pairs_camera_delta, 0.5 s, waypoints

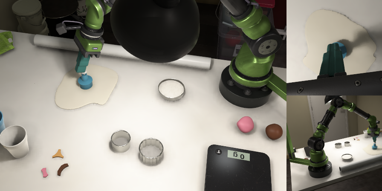R -199 -87 1040, -33 75 57, -47 -65 59, 0. Camera 799, 0 -67 -74

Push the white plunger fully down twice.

position x=+3 y=+11 z=+12 rotation rx=+0.5 ry=+0.6 rz=-0.5 grip=+1
